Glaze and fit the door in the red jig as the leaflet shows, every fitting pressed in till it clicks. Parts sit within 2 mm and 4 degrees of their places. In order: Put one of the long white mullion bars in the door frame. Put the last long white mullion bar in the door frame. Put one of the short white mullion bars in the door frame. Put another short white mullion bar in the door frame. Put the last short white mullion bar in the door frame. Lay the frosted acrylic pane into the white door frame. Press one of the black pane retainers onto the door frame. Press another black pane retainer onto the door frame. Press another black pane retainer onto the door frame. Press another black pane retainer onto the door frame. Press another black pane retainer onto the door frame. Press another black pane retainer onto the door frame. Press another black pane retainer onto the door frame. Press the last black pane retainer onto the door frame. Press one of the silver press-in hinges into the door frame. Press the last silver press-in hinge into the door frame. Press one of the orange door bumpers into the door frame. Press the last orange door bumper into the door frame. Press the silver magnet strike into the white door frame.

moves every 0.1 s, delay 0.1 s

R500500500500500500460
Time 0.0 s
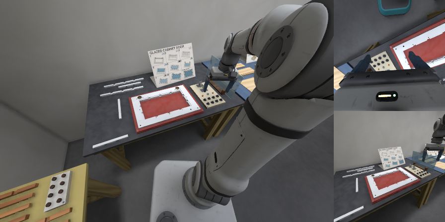C551 R565601363500600501400500503110e542516278

R499494501500501500460
R498486502500502500460
R493493508500505500460
R486513515500509500460
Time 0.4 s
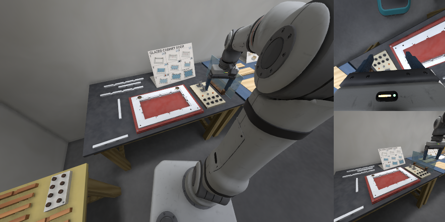C551 R564598365500600501400500507084e542516278

R480530521500512500460
R478536522500514500461
R478537522500516500500
R478538522500516500500
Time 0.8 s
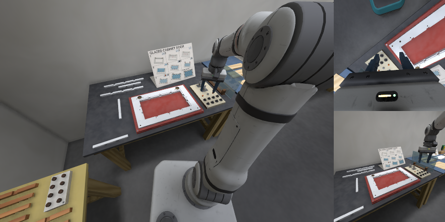C551 R556612374501600500404500526048e542519289

R478538523500515500500
R478538522501515500500
R479535521501514500500
R481531519500513500500
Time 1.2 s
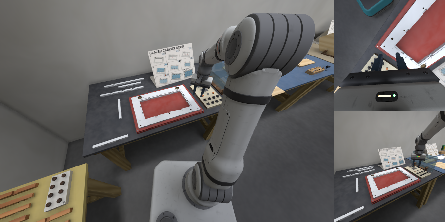C551 R546628383501600500411501547036e540524302

R485525515500510501500
R489519511501507501500
R494511506501504500500
R497504503
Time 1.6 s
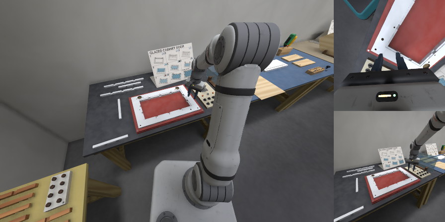C551 R542636388500600500417500556036e539528310

R499501501
hold
hold
R500498500
R500494500e500494500
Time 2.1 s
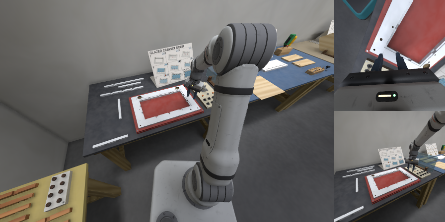C551 R541636388500600500417500556036e539528310

R500487500e500487500
R500481500e500481501
R500477499e500478500
R500473500e500476498
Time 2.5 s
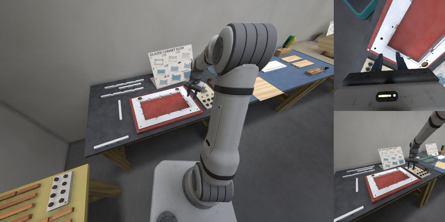C551 R541636388500600500417500556036e538527310

R500473500e500477498
R500476500e500478499
R500479500e500479500
R500479500e500479500
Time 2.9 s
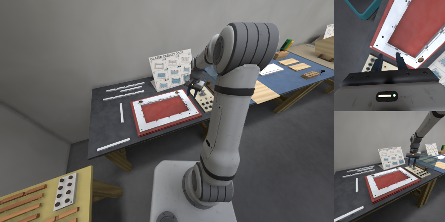C551 R541634388500600500417500556036e539526309

R500480500e500479500
R500479500e500479500
R500479499e500479500
R500478499e500479500
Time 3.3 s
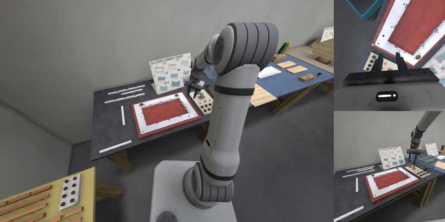C551 R541634388500600500417500556036e538526309

R500479500e500479500
R500480500e500479501
R500479500e500479501
R500479500e500479501
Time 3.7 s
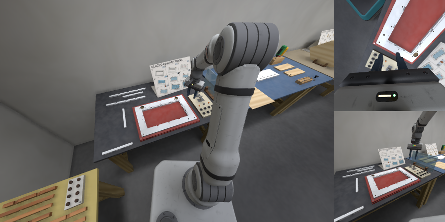C551 R541635388500600500417500556036e538526309

R500478500e500479500
R500481500e500479501
R500485500e500481503
R500492500e500488503
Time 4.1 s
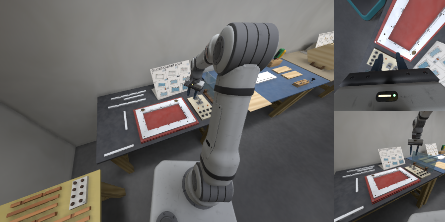C551 R541635388500600501417500556036e539527310

hold
hold
hold
hold
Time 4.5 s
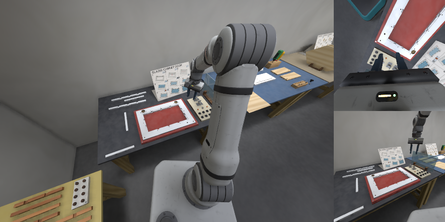C551 R541636388500600500417500556036e539528310

hold
B501500501
B506500505
B512500512
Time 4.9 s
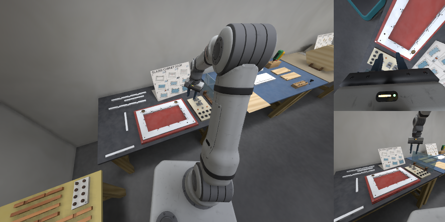C551 R541636389500600501417500556036e539528311

B519500521
B526501530
R499500500 B533502539
B537502545
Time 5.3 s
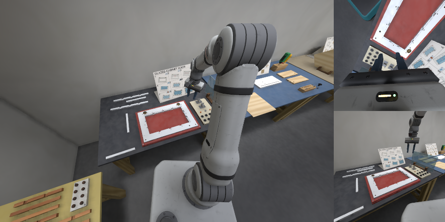C551 R541636389500600501417500556036e538528311

R499500500 B542503550
B546504554
B549506558
B551507559
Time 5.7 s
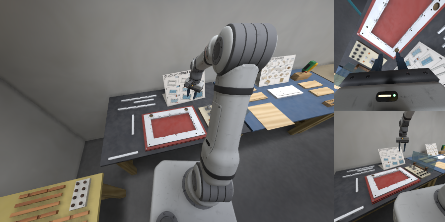C551 R541636388500600501417500556036e538528310

B551508557
B550509551
B547511543
B543512537
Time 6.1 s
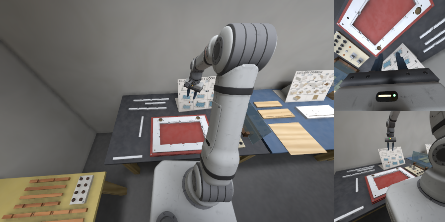C551 R541636388501600500417500556036e539528310

B539513531
B534514524
B528515519
B522516513
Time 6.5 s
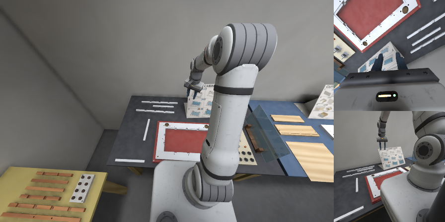C551 R541636388500600500417500556036e538528310

R501499499 B515517505
B508518497
hold
hold
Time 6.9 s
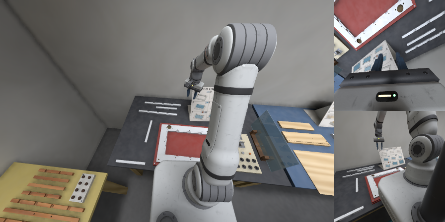C551 R541636388500600500417500556036e538528310

hold
hold
hold
hold
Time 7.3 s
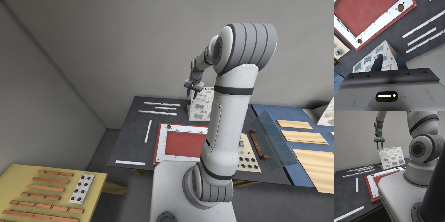C551 R541636388500600500417500556036e539528310

hold
hold
R497491503500502500500 B500500500
R493487506500504500500
R485501514500509500500
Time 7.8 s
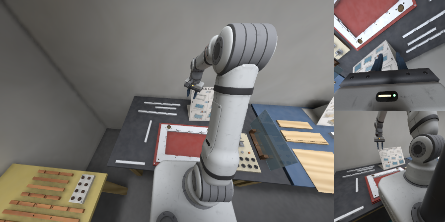C551 R541634389500600500418500558036e538528310

R478524522500513500500
R473537528500516500500
R471539528500518500500
R470538527500518500500
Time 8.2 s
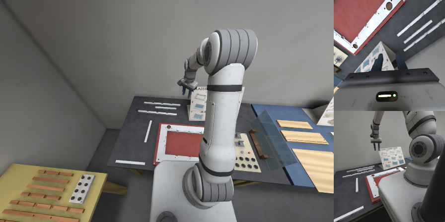C551 R531644398501600500431500572036e533537322

R470538528500518500500
R470539529501518500500
R471539528501518500500
R471539528501518500500
